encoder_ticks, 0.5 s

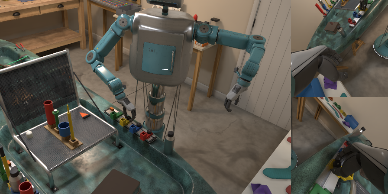R joints 22 38 -54 103 50 -50 -19, 360 -110 29, 1 -1 -100, 43 90 0, 25, tips 15 25 124, 24 65 125, 6 65 126. L joints 54 88 -58 104 96 -68 -26, 364 458 248, -24 20 -95, -73 61 31, 40, tips 15 -19 124, 24 -74 125, 6 -74 126. Torso joints 467. Base. Camera 1637 217 1066, -82 -15 -55, -22 97 6
2301,2481,1436,3224,2612,1482,1827,25,15,25,124,24,65,125,6,65,126,2664,3050,1391,3229,3137,1277,1749,40,15,-19,124,24,-74,125,6,-74,126,467,0,0,2048

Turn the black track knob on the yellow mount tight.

2547,2363,1286,2925,3043,1186,1016,30,15,24,124,24,69,125,6,69,126,2664,3050,1390,3228,3138,1277,1748,40,16,-20,124,24,-74,125,6,-73,125,467,0,0,2048
